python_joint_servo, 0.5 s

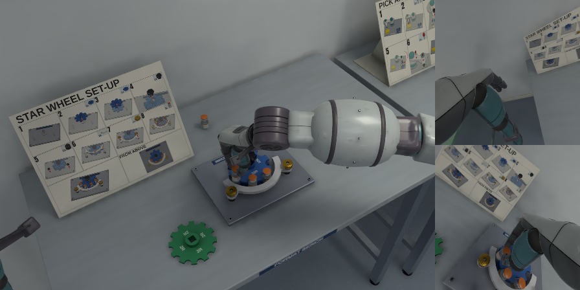R joints 140 74 -100 110 65 -70 56, 753 -442 86, 0 0 -100, 97 -26 0, 6, tips 21 38 153, 24 74 155, 9 56 79. L joints 142 43 -76 102 75 -93 57, 777 144 315, 0 1 -100, -100 -1 0, 119, tips 22 14 152, 30 -130 154, 6 -130 154. Torso joints 294. Camera 267 107 946, 49 -49 -72, -75 -66 -6
right.servo_j([2.448, 1.293, -1.747, 1.927, 1.135, -1.220, 0.974])
right.gripper.move(0.006)
right.move_thumb(0.021, 0.038, 0.153)
right.move_index(0.024, 0.074, 0.155)
right.move_middle(0.009, 0.056, 0.079)
left.servo_j([2.475, 0.752, -1.324, 1.781, 1.306, -1.627, 0.992])
left.gripper.move(0.119)
left.move_thumb(0.022, 0.014, 0.152)
left.move_index(0.030, -0.130, 0.154)
left.move_middle(0.006, -0.130, 0.154)
torso.move(0.294)

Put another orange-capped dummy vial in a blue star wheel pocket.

right.servo_j([2.428, 1.295, -1.750, 1.930, 1.118, -1.205, 0.984])
right.gripper.move(0.000)
right.move_thumb(0.024, 0.053, 0.149)
right.move_index(0.026, 0.060, 0.151)
